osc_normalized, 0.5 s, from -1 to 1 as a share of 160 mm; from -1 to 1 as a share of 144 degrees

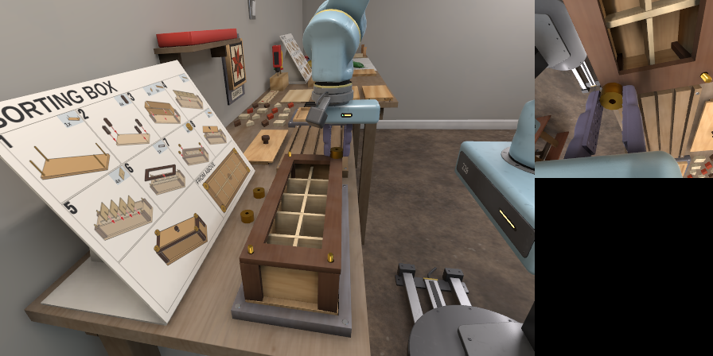R 456 50 87, 0 0 -100, 100 0 0, 22. Base. Camera 443 574 297, 23 -86 -46, -97 -22 -7

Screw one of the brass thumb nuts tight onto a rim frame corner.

[-0.038, -0.057, -0.008, 0.000, 0.005, -0.428, 0.99, 0.000, 0.000, 0.000]
